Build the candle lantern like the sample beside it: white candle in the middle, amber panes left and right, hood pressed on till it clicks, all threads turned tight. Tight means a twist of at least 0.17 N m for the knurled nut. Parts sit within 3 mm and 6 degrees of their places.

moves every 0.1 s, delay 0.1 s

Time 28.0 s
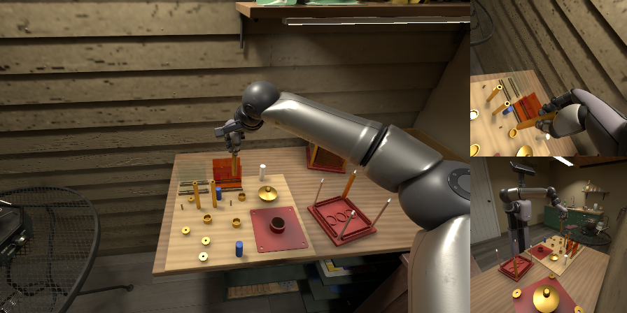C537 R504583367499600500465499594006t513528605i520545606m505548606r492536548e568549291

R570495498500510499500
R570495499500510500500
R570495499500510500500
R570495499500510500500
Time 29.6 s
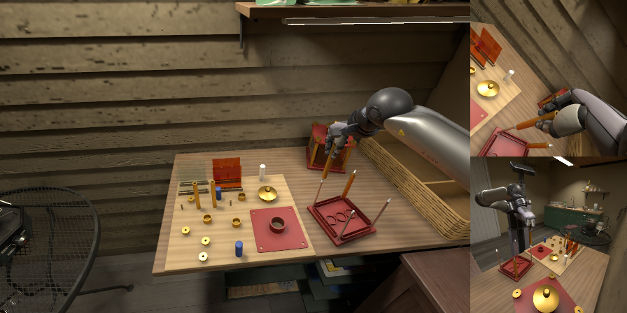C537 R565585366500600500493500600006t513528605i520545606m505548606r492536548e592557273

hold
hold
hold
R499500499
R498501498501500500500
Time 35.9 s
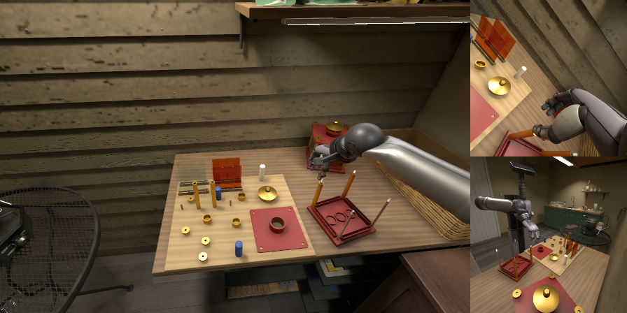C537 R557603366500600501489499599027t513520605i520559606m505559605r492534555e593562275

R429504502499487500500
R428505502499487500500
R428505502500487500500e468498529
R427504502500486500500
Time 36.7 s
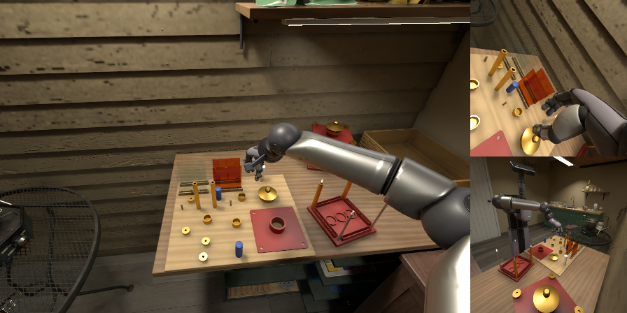C537 R510606368500600500459500591027t513520605i520559606m505559605r492534555e572559293

R433506501500487500500
R440508501500489500500
R457511500500492501500
R475512500
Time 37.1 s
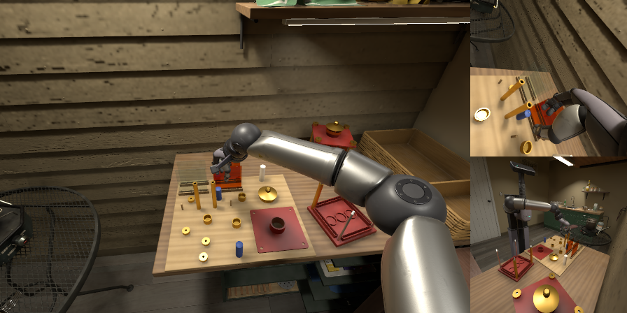C537 R486609370501600500445501583027t513520605i520559606m505559605r492534555e553561301

R491510499
R498506499
hold
hold
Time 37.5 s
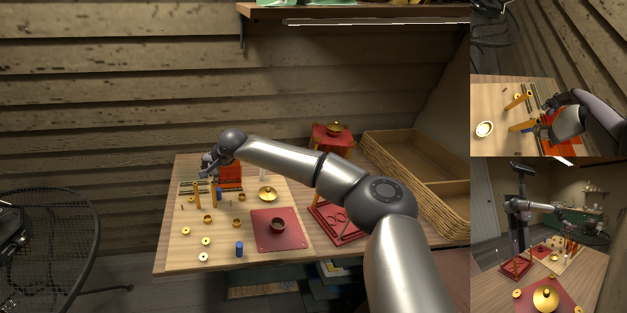C537 R481612370500600500443500582027t513520605i520559606m505559605r492534555e552563302

hold
R500504499
R500510499
R500519499
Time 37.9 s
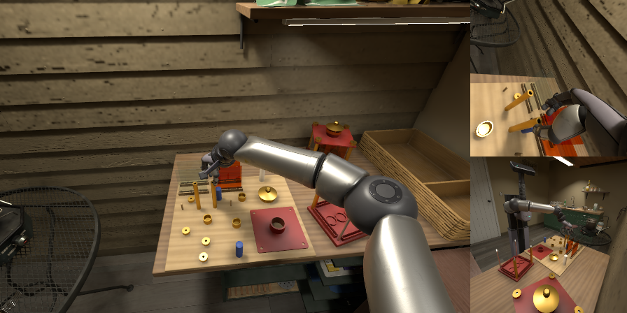C537 R482613370500600500443500582027t513520605i520559606m505559605r492534555e552563302

R500525499501500499500
R499524499
R499520498t500505500i500494500m500496500
R499512498t500506500i500493500m500495500
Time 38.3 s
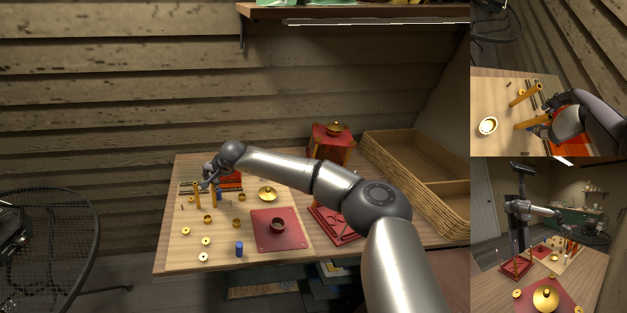C537 R482621370500600501443500582025t513520605i520558606m505558605r492534555e552566303

Ri500493500m500495500
R500503499t500505500i500493499m500495500
Rt500505500i500493500m500495500
Rt499505500i500493500m500495500
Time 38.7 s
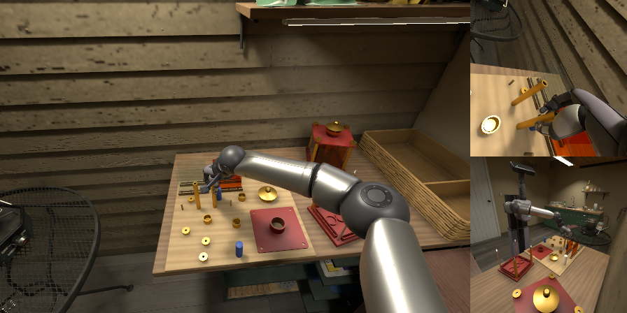C537 R482623370500600501443500582013t513526605i520550606m505553605r492534555e552567303

Rt499505500i499494500m500495500
Rt500500499m500494500
Rt501505498i499496498m500498498
R499500499t501510497i499496498m500498498r500500498
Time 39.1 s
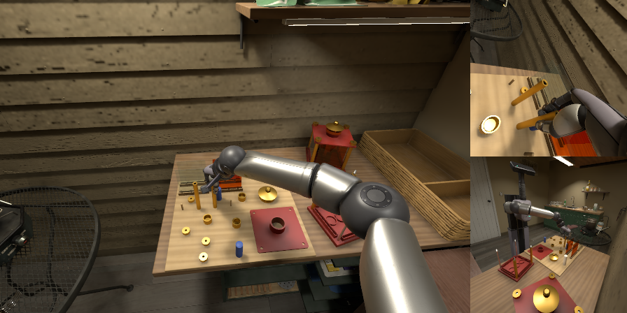C537 R482623370500600501443500582007t512527605i520545606m505548606r492534555e552567303

hold
Rr500500497
Rt501508498
R499496499r500500498
R499489499
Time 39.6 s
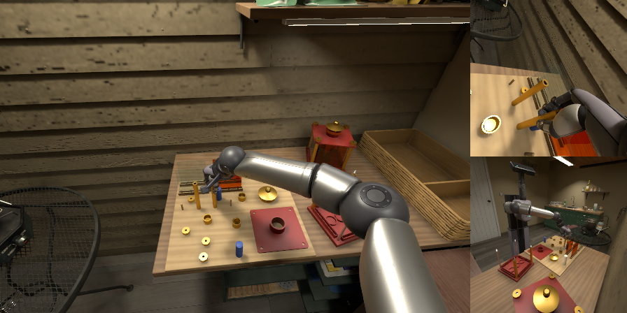C537 R482623370500600501443500582006t512529605i520546606m505549605r492534552e552567303

R499476499i499495498m500496498r500500498
R500461499
R506448498500502500500
R516442496500506500500t502507498r500501498
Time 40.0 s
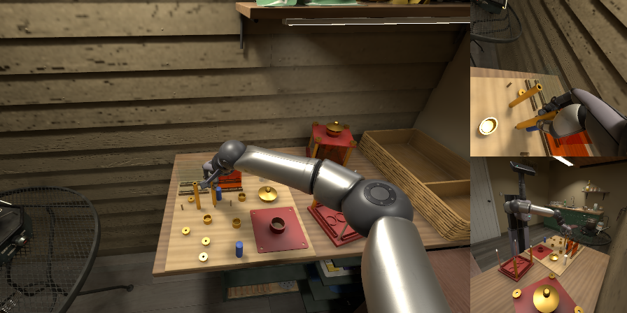C537 R482615369500600501443500582006t512529605i521545606m505549605r492534550e552562302

R530447493500512500500
R544459491500518500500
R555473489500522500500
R560482488499523500500
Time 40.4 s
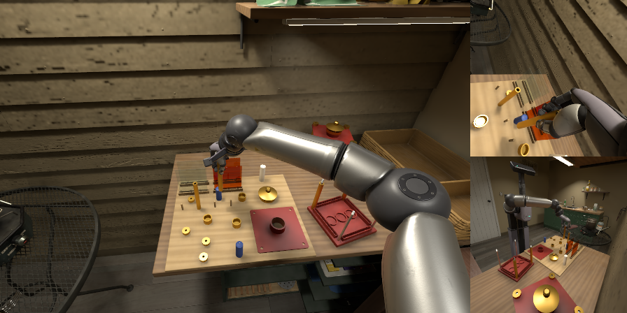C537 R492599368500600501455499589006t512529605i521545606m505549605r492535549e562554296

R561486488499524500500
R560487488500524500500e537494476
R560487488500524499500
R561487488500524499500
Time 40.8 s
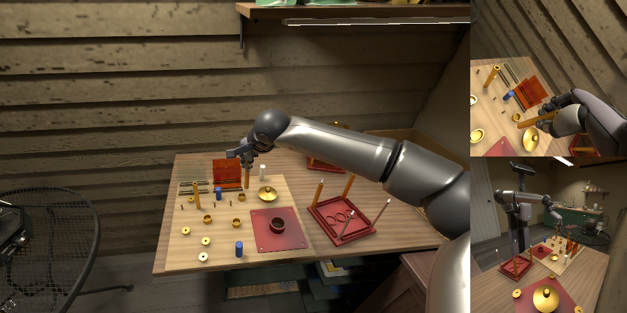C537 R510595364500600500478500598006t513529605i521545606m505549605r492535549e571551290

R561487488500524499500
R560487488500525500500
R560488488499525500500
R560488488499524500500
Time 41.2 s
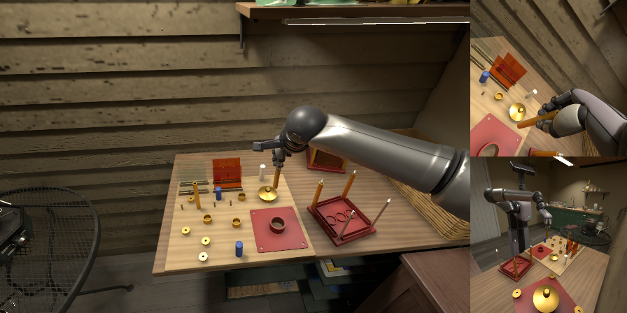C537 R531590360500600501507499600006t513529605i521545606m505549605r492535549e582550281

R560488488499524499500
R560487488500524499500t502508498i498496499m500497499r500501499
R560487488500525499500
R560487488500524499500
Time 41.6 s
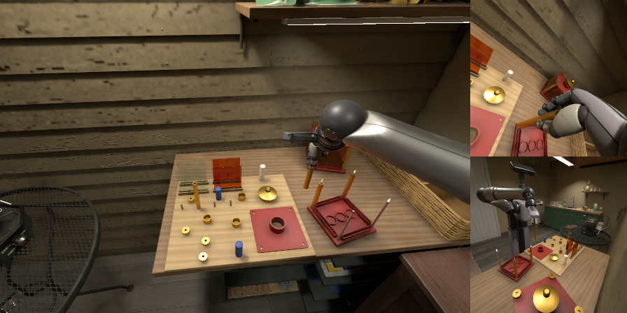C537 R554586356500600500538500593006t513529605i520546606m505549605r492535548e590550271

R561487488500524499500
R561487488500524500500e513508485
R561487488500525500500
R560488488500525500500
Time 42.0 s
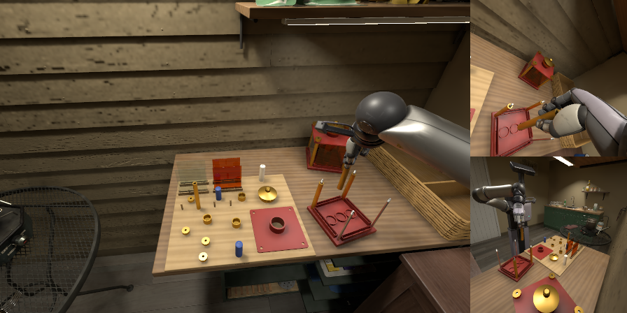C537 R573583352500600500559500581006t513529605i520546606m505549605r492536548e594552267

R559489489500524499500
R558490489500523499500
R550497490500520499500
R538509492500516500500
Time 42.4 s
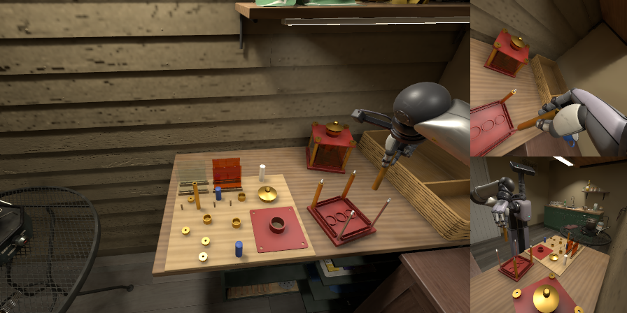C537 R595579348500600500581500558006t513529605i520546606m505549605r492536548e597554263

R524517495500510500500
R511518497
R503514499500502499500
R499509499
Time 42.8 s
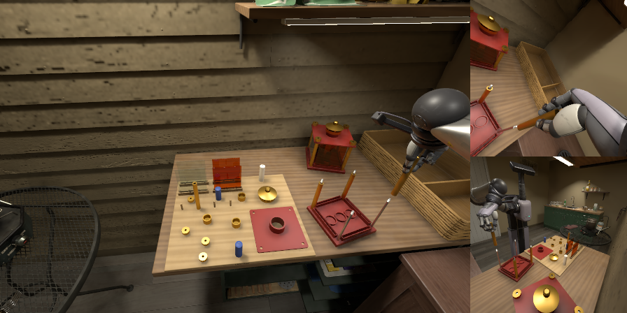C537 R603583346500600500588500548006t513529605i520546606m505549605r492536548e598556262

R498505500
hold
R499501499
R499500499
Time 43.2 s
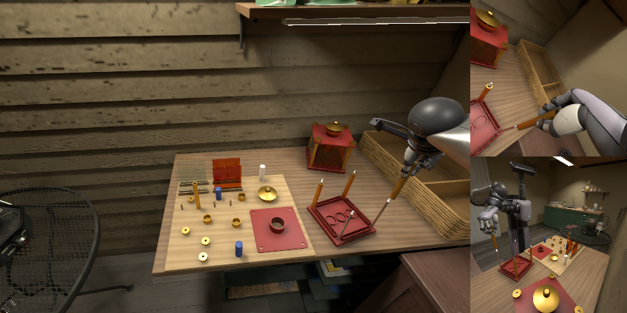C537 R604586346500600500588500548006t513529605i520546606m505549605r492536548e598557262

hold
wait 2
R500500499502500501500
R500501499504500502500
R500502499
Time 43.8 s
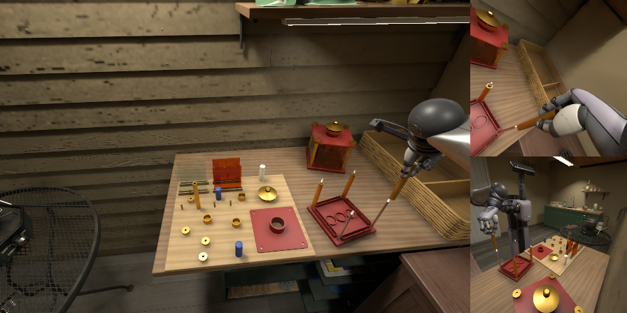C537 R604586346499600501588500548006t513529605i520546606m505549605r492536548e599558261

R499503499
R499503499
R499504499
R499503499
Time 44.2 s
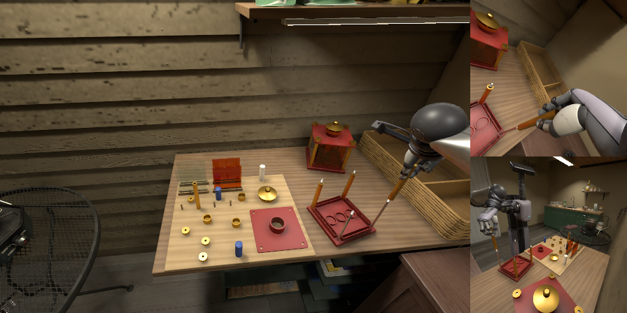C537 R604588346499600503588500548006t513529605i520546606m505549605r492536548e600559260

hold
hold
R499499500
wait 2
R499504499
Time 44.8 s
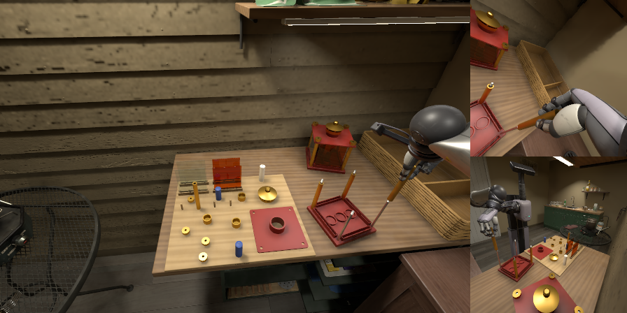C537 R604588346499600503588500548006t513529605i520546606m505549605r492536548e600559260

R499511499
R499522499
R499531500
R499536500
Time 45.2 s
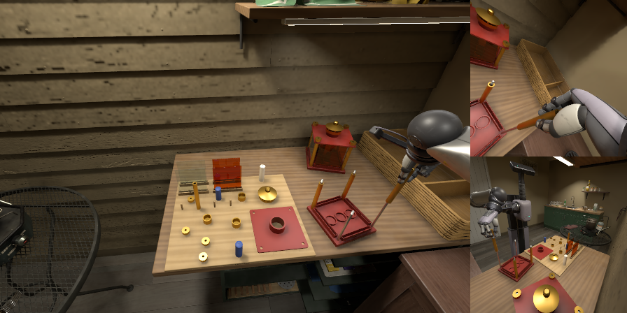C537 R604592346499600503588500548006t513529605i520546606m505549605r492536548e600560259

R499538500
R499539499
R499539499501500500500
R499539499
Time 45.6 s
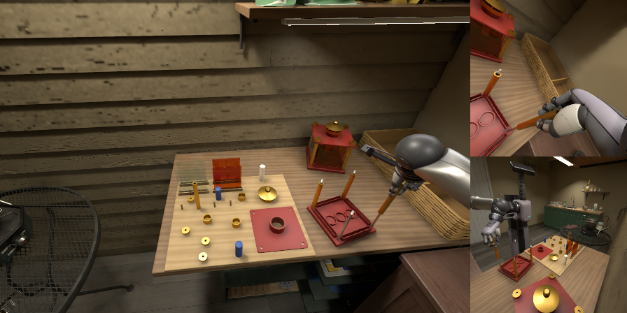C537 R604604346499600503588500548006t513529605i520546606m505549605r492536548e601564259

R499538499
R499532499
R499524499
R499514499
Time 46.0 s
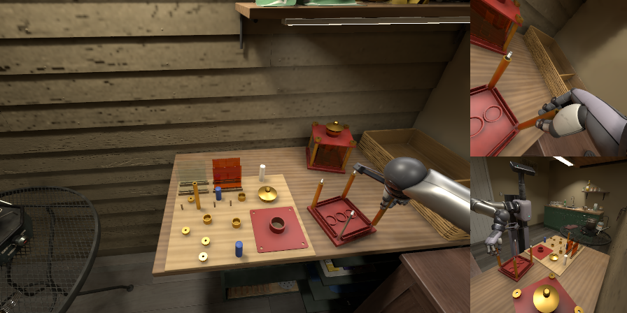C537 R604617346499600504588499548006t513529605i520546606m505549605r492536548e602567259

R499508499
hold
hold
Rt500508497i499495498m500498499
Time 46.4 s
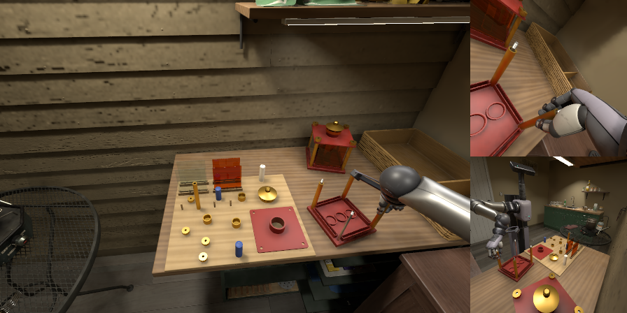C537 R604622346499600504588499548006t513529605i520546606m505549605r492536548e602567259

hold
hold
R500499499500499500500t500504499i500498499m500499499
Rt501500500i500500501m500499500
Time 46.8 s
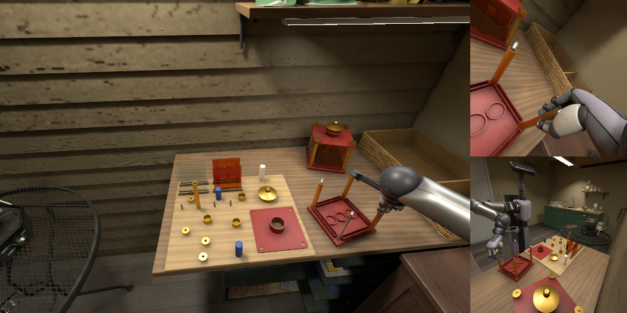C537 R604622346499600504588499548006t513529604i520546606m505549605r492536548e602567259

Rt501498500i500502500m500501500
Rt500497500i499503500m500503500
R499498500t500496500i500505500m500504500
R499498500500501500500t500493500i500512499m500508500r500499502
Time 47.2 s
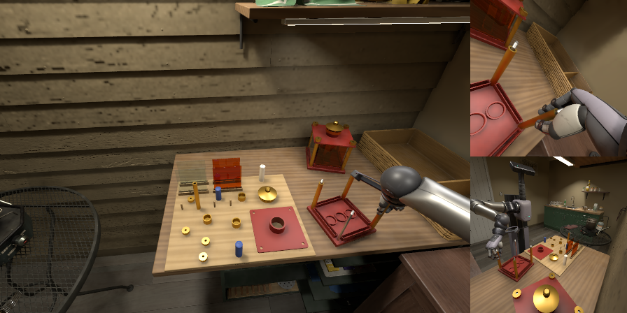C537 R604622346499600504587499549011t513526605i520547607m505551605r492536548e602567259

Ri501517498r500499504
Rt500496500i500512498r500499505
Ri500503499r500499505
Rt499500500r500499504
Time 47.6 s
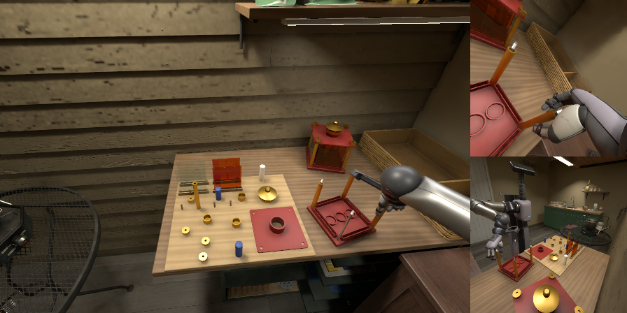C537 R604621346499600504588499548026t513520605i521561606m505558605r492535551e602567259

Ri499497500
hold
R499495499i500499500
R499490499
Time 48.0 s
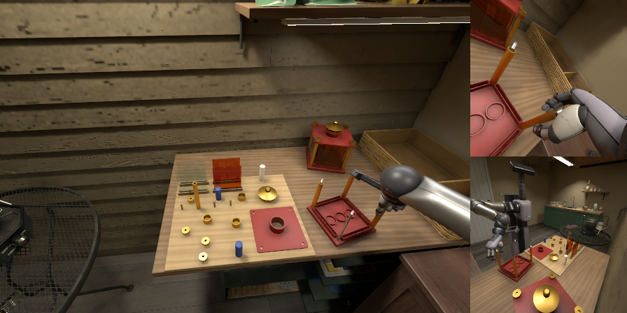C537 R604621346499600504588499548026t512520605i520559606m505558605r492534555e602567259

R499479499
R499470500
R499464500
R499463500e500497498
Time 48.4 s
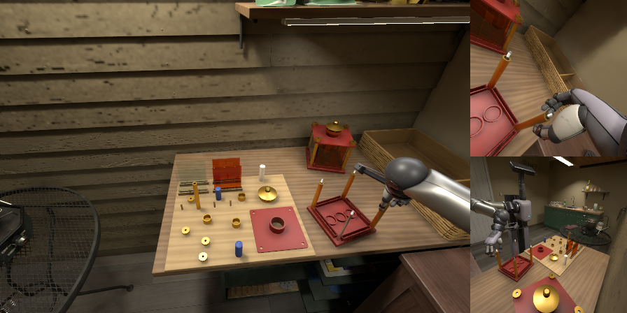C537 R604613346498600504588500548026t512520605i520558606m505558605r492534555e602566259

R498469500e500498498
R499479499e500499499
R499488499e500498499
R499494500e500499499
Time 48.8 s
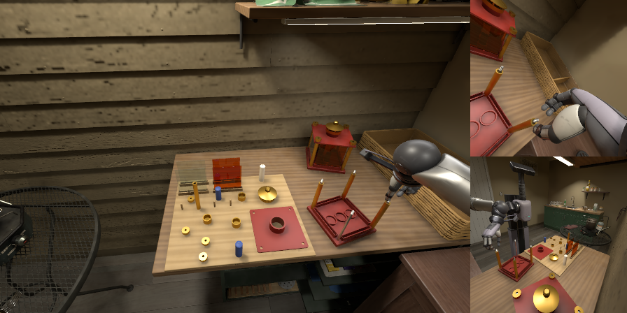C537 R604605346498600504588500548026t512520605i520558606m505558605r492534555e602565259

Re500499499
hold
hold
hold
R495496500500499500500t500499500i500501500m500501500
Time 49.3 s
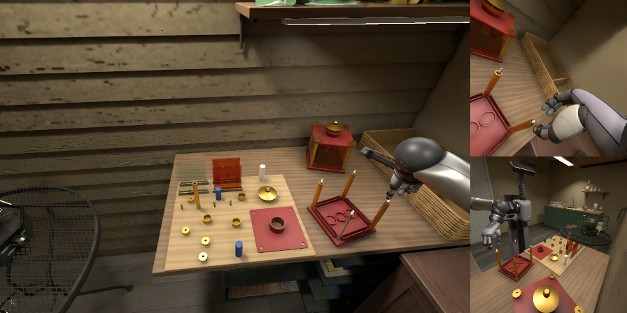C537 R604604346498600504588500548026t512520605i520558606m505558605r492534555e602564259

R489493501500497500500
R474493503500494500500
R459496506500490500500
R444499508500487500500
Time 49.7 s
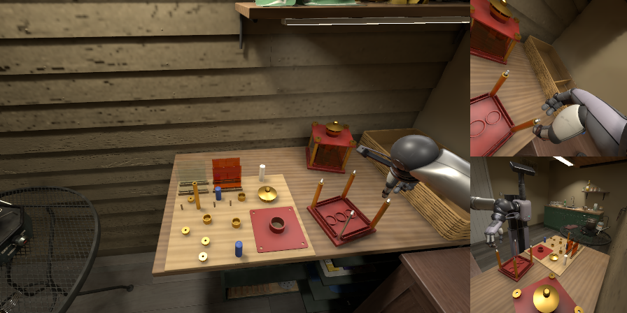C537 R597603347498600504585500553027t512519605i520559606m505559605r492534555e601563260

R436501509499485500500
R432501510499484500500
R430502510499483500500
R430502510500483500500
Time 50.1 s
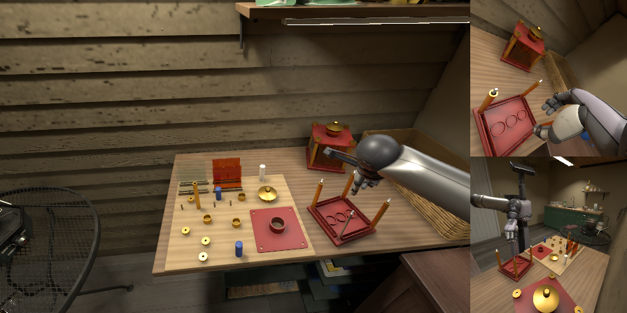C537 R579603350498600503576500565027t512519605i520559606m505559605r492534555e598560265

R430503510500483500500
R430502510500483500500e476490528
R430502510499483500500
R430502509500483500500
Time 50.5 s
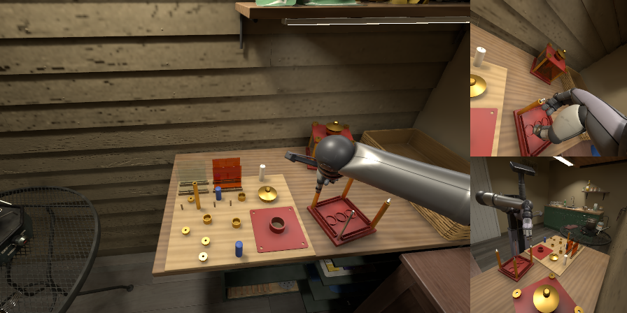C537 R553604355498600502559500580027t512519605i520559606m505559605r492534555e588554276

R430502509500483500500
R431503509500483500500
R431502510500483500500
R431503510500483499500
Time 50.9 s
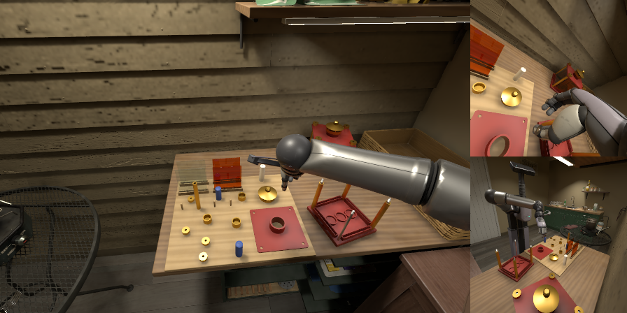C537 R533605358498600501545500590027t512519605i520559606m505559605r492534555e580551284

R430502510500483499500e459501526
R430502510500483500500
R430502509500483500500
R430502509500483500500
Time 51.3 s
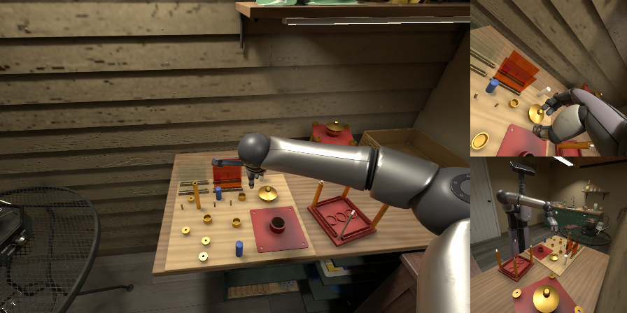C537 R507606362499600500524500597027t512519605i520559606m505559605r492534555e563551295

R430502509500483500500
R430502509500483500500
R432503509500484500500
R436504509501485500500
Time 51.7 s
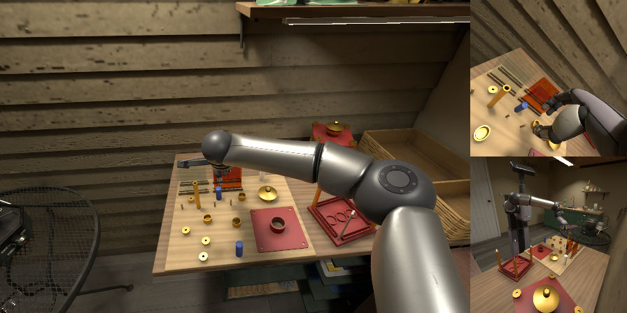C537 R486607365499600499506501600027t512519605i520559606m505559605r492534555e550553299

R444507507501486500500
R461510505501490500500
R478511502
R492509500
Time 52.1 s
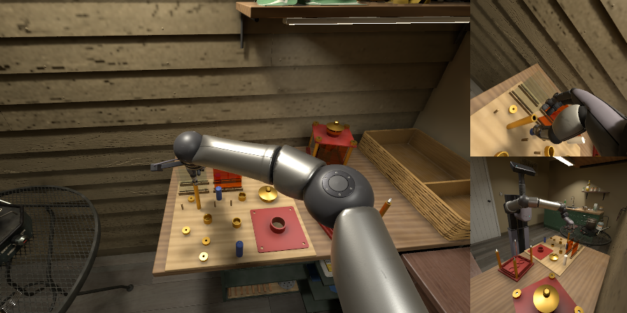C537 R469610368500600500491500600027t512519605i520559606m505559605r492534555e534558302

R498506499
hold
hold
hold
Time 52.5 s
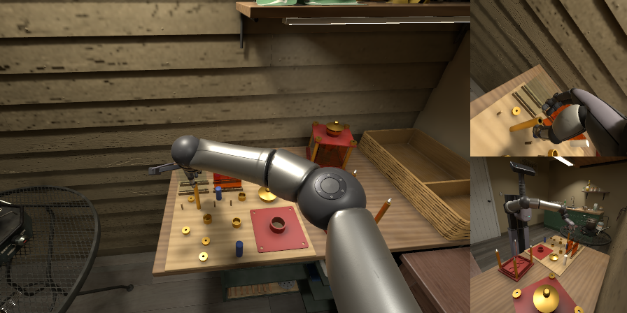C537 R468612368500600500491500600027t512519605i520559606m505559605r492534555e533559302

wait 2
R500504499
R499509499
R500519499
R500524499
R500524499500500499500
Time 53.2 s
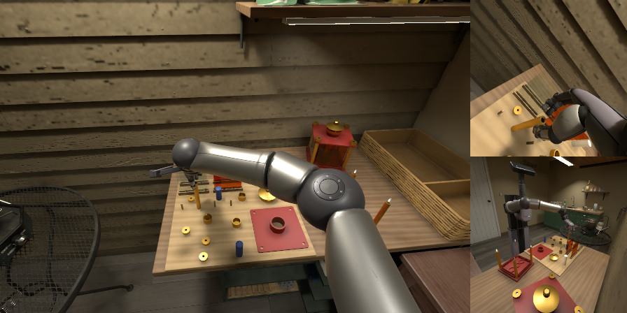C537 R468616368500600500491500600027t512519605i520559606m505559605r492534555e533561303

R499519499t500505500i500495500m500496500
R500512499t500506500i500494500m500495500
R500507499t500506500i500494500m500495500
Rt500505500i500493500m500495500
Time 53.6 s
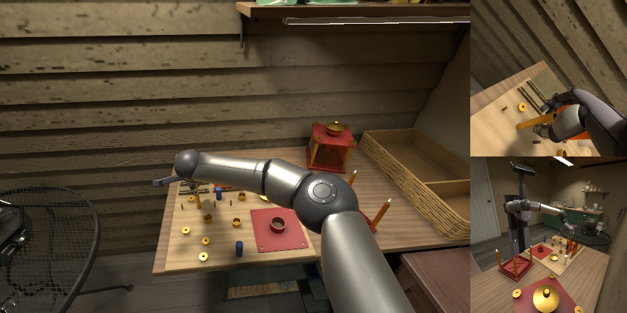C537 R468622368501600500491500600019t512524605i520555606m505556605r492534555e532563303

Rt500505500i500494500m500495500
Rt500505500i500493500m500495500
R499500499t500505500i500493500m500495500
Rt500501500m500499500
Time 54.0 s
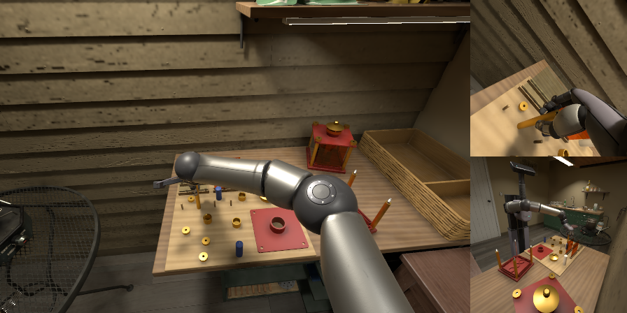C537 R468623368501600500491500600009t512528605i520548606m505551605r492534555e532563303

Rt500506498i499497498m500498499
Rt501509497m500497498r500500498
hold
Rt501509497i499498499m499494498r500500497
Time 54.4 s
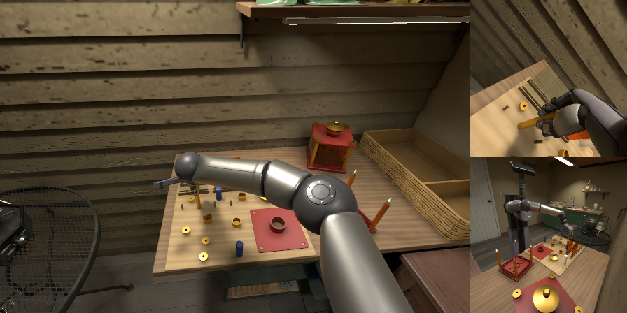C537 R468623368501600500491500600005t513529605i520544605m506550605r492534555e532564303

hold
R500495499t500508498i499496499r500500498
R500489499r500500498
R500475499
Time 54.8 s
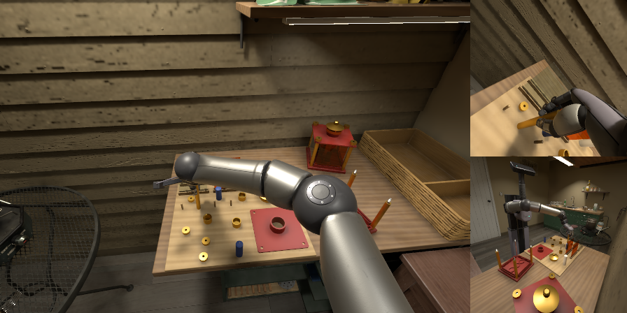C537 R468623368501600500491500600004t513531604i520545605m505550606r492534552e532563303

R501460499i500498500r500501498
R509448497500502500500
R521443493500506500500
R537449488500510500500e534472491
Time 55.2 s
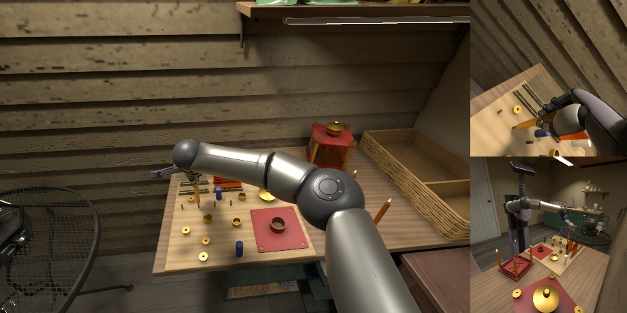C537 R469612368500600500491500600004t513531605i520544606m505550606r492535550e533558302

R551460484500513500500t499508498i499498499m500493497r500501499
R561471482500516500500
R565477481500517500500
R566480480499518500500
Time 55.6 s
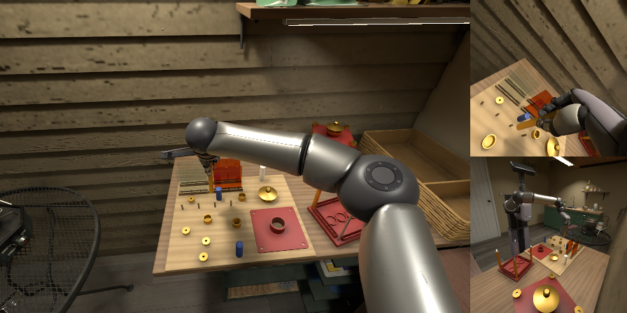C537 R484598364500600500505500600004t512530605i520544605m505550606r492535549e546550299

R566481479499518500500
R566481479499518500500
R566481479500518499500
R566481480500518499500
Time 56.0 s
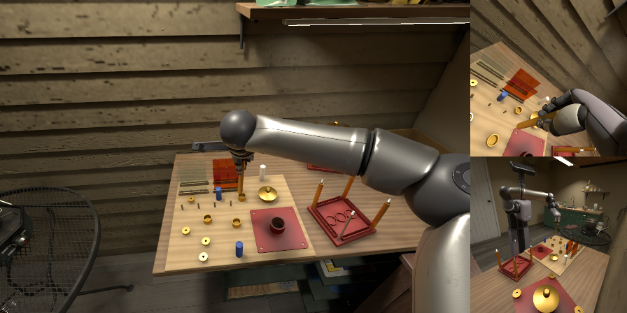C537 R506591357500600500525500597004t512530605i520544605m505550606r492536548e563545291

R566481480500517499500
R566481480499517500500e539503471
R566481480499518500500e537506470
R565481480499518500500e534507470
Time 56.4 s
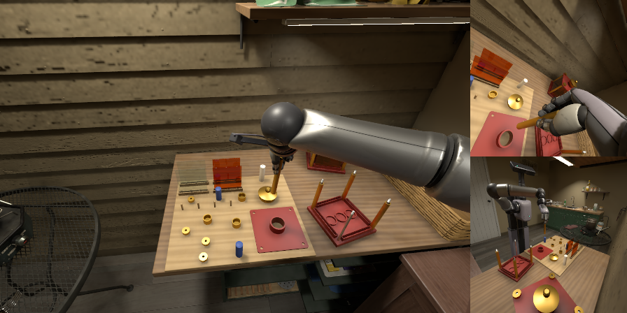C537 R528585350500600500544500590004t512530605i520544605m505550606r492536548e577543281

R565481480500518499500e531508470
R565481480500517499500
R565481480500518499500
R563484481500517499500
